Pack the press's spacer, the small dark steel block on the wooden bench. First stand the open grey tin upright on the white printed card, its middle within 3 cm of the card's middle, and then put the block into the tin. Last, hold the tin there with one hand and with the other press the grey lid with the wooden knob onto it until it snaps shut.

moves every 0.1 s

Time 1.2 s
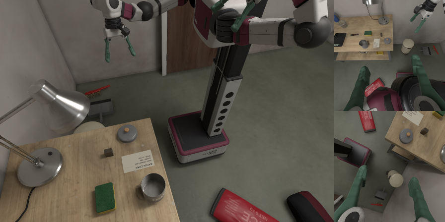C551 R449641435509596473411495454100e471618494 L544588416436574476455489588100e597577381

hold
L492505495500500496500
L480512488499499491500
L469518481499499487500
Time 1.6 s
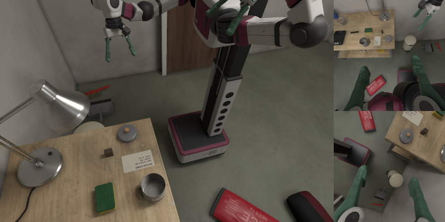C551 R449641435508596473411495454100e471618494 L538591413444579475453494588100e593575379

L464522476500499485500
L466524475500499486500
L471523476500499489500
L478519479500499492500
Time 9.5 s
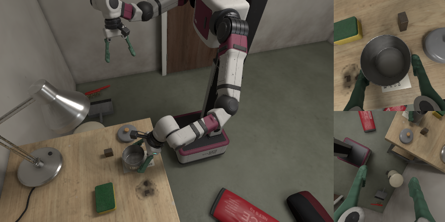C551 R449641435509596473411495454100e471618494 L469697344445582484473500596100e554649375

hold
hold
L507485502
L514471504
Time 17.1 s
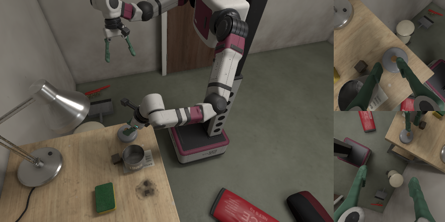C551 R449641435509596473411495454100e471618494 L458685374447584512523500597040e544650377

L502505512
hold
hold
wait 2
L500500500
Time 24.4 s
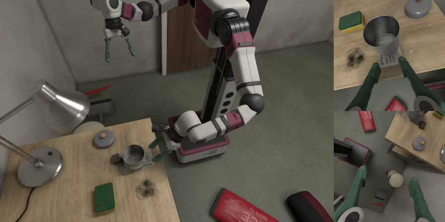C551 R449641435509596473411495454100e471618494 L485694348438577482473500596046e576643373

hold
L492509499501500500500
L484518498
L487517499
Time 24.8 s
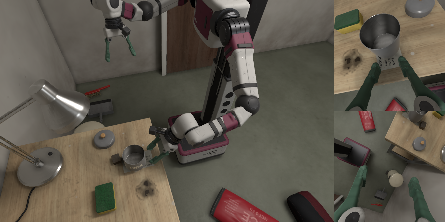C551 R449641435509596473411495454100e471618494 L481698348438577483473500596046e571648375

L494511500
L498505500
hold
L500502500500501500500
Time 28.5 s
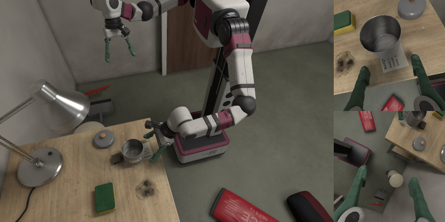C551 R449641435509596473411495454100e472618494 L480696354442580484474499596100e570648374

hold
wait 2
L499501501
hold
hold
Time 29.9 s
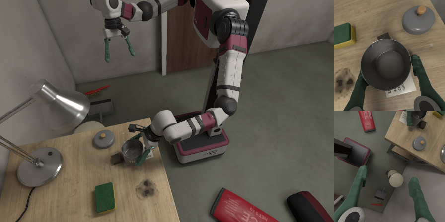C551 R449641435509596473411495454100e471618494 L465696350442580484473500596100e554651376

hold
hold
hold
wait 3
L501499499
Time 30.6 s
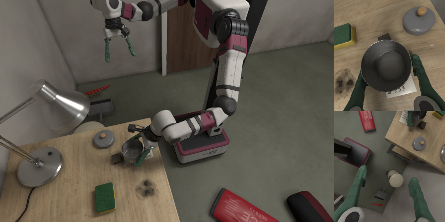C551 R449641435509596473411495454100e471618494 L465696350442580484473500596100e554651377

hold
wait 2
L500500501500500500481
hold
hold
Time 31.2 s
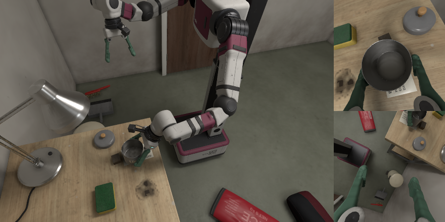C551 R449641435509596473411495454100e471618494 L465696350442580484473500596100e554651377

hold
hold
hold
hold
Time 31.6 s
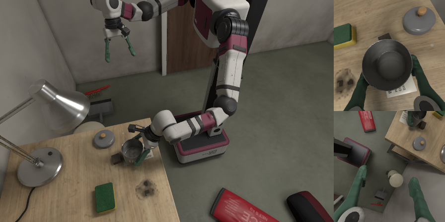C551 R449641435509596473411495454100e471618494 L465696350442580484473500596090e554651377

hold
hold
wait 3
L500501500
L500501501
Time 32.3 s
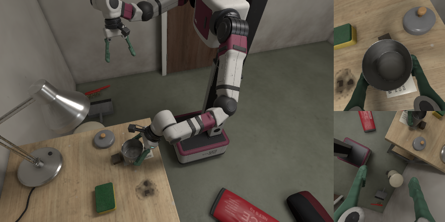C551 R449641435509596473411495454100e471618494 L465696350442580484473500596090e554651377

L499501506
L498501512
L498501513
L499501512
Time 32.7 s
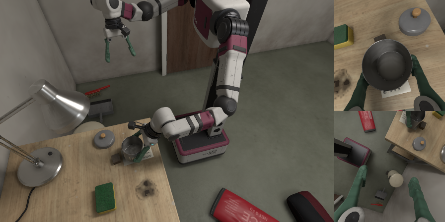C551 R449641435509596473411495454100e471618494 L464696354442580483473500596090e554652377

L499501508
hold
hold
hold
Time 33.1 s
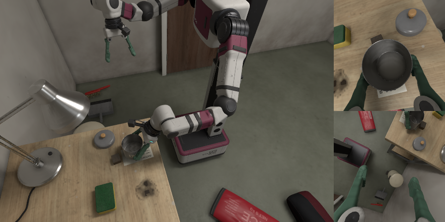C551 R449641435509596473411495454100e471618494 L464696356442580484473500596090e554653378

L502492493
L506485484
L510487474
L514494466
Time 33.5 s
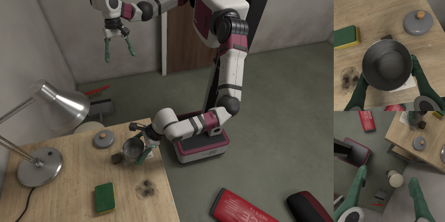C551 R449641435509596473411495454100e471618494 L467692347442580484473500596090e556649375

L517497462
L517499462
L514503467
L510506475
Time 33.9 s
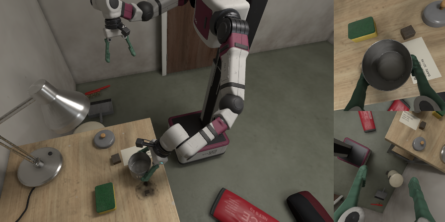C551 R449641434509596473411495454100e471618494 L474693332442580485473499596090e557644372

L506509484
L503510492
L501506497
hold
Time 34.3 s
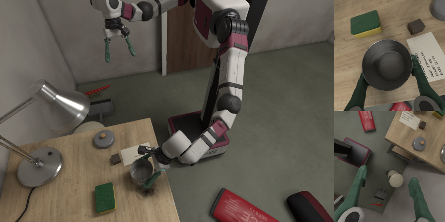C551 R449641435509596473411495454100e471618494 L476696328442580484473500596090e555645372

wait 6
L500500501500500500510
hold
hold
hold
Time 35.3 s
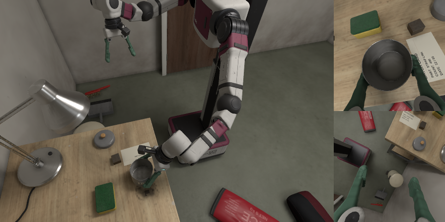C551 R449641435509596473411495454100e471618494 L476696328442580484473500596090e555645372

hold
hold
hold
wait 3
L512496503
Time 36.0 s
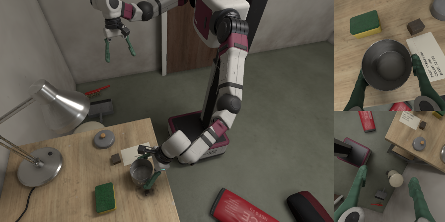C551 R449641435509596473411495454100e471618494 L476696328442580484473500596100e555645372

L525493507
L533492509
L534492509
L521495506
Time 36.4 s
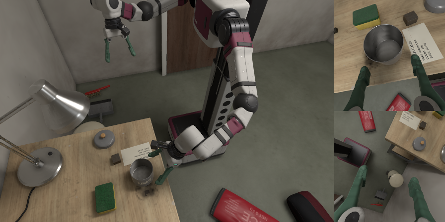C551 R449641435509596473411495454100e471618494 L488693332442580483473501596100e571641371

L506498503
hold
L499501500
L499500502500500500460
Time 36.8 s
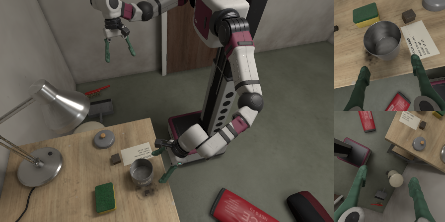C551 R449642435509596473411495454100e471618494 L490693332442580484473500596100e573640370

L496499516500499501460
L491499530500498502460
L486500538499497502500
L484500541500497502500
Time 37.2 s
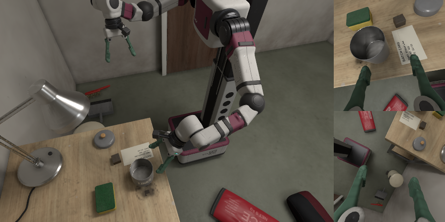C551 R449641435509596473411495454100e471618494 L486693344441578481470501595093e575642372

L483501534500498502460
L482502522500499501460
L477504508501500501460
L472507497501500501460
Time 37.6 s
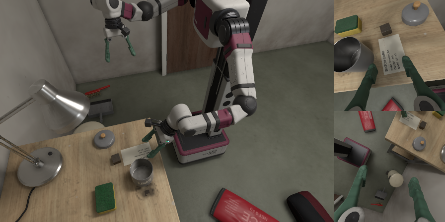C551 R449641435509596473411495454100e471618494 L477694354439577479468500595060e569648375

L472508493500500500460
L477506493500500500460
L488502496500500500465
hold
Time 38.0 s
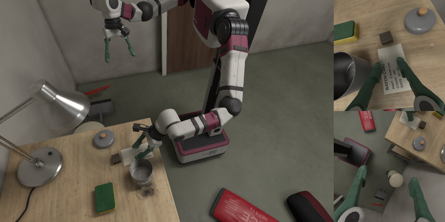C551 R448642435509596473411495454100e471618494 L467696351439577480468499595032e559652377

hold
L501500500
L500501500
L497507499
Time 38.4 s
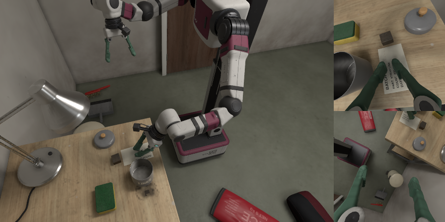C551 R449641435509596473411495454100e471618494 L467696351439577479468500595014e559652377

L495512498
L497510498499499500500
L499506501
L498502511500501500500
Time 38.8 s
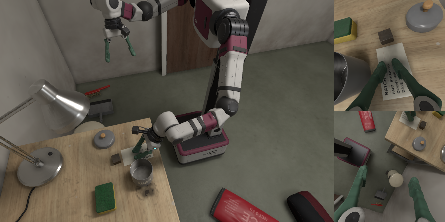C551 R449641435509596473411495454100e471618494 L466701350439576478467500594014e557654379

L496501521
L493501528500502500500
L492501533500502500500
L492501534500502499500
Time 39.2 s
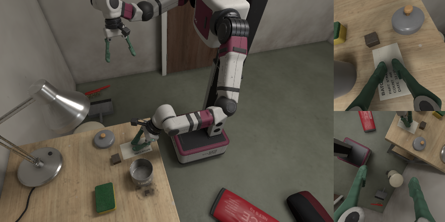C551 R449641435509596473411495454100e471618494 L463700362438576480470500595014e556658382

L493501532500503499500
L493501528
L495501523501502500500
L497501513
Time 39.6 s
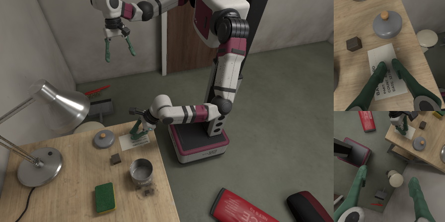C551 R449641435509596473411495454100e471618494 L460700374438577482473500596014e554663387

hold
L499501500
hold
L499501501
L498502505
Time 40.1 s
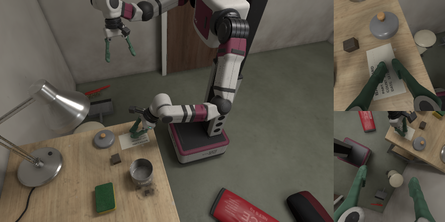C551 R449641435509596473411495454100e471618494 L460701376438577483473500596014e554663388

L497502509
L497502511
L496502511
L496502511
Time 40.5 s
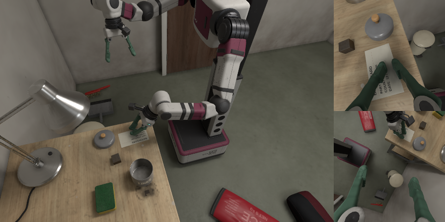C551 R449641435509596473411495454100e471618494 L459700380438576483473500596014e553665390

L496502512
L496502512
L496502510
L497502507
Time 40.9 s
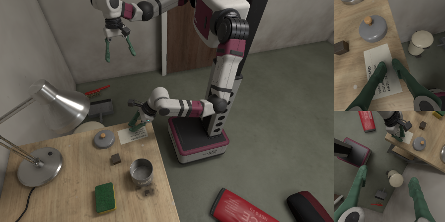C551 R449641435509596473411495454100e471618494 L458701385438576482473501596015e551667394

hold
hold
L506491499501500500540
L512479496500499500540
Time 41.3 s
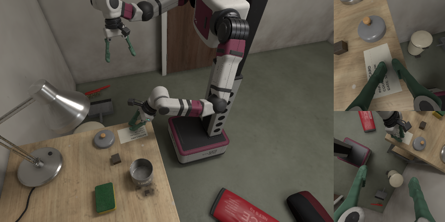C551 R449641435509596473411495454100e471618494 L459699385438577483473500596014e552667393

L516474483500497499540
L518476469501495498540
L519478461501495498540
L519481457501494498540
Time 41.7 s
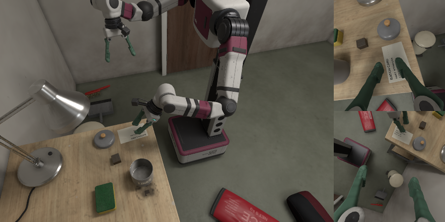C551 R449641435509596473411495454100e471618494 L466688374441578479467500594035e558656380

L520484456501494498540
L520485456501494498540
L520488456500493498540
L521492456500493498538
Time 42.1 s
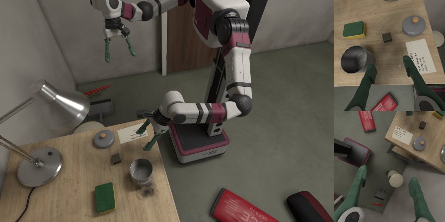C551 R449641435509596473411495454100e471618494 L476682354446580475458500591071e565642370

L520495459501494499500
L518498463501495499500
L514500470500495499500
L510501478500496499500
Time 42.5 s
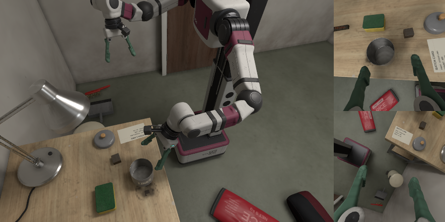C551 R449641435509596473411495454100e471618494 L484681337450582472450499587100e569634367

L506501489
L502500497
hold
hold
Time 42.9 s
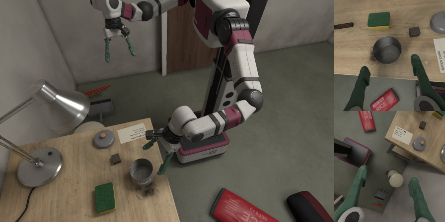C551 R449641435509596473411495454100e471618494 L485681334451582472449499586100e569633367

L492511496499500500500
L485522492
L482526490
L482526490499500500500
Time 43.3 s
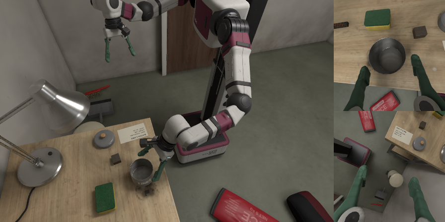C551 R449641435509596473411495454100e471618494 L479690330451582471449500586100e562641370

L486522492
L490516495
L495509498
L498502500
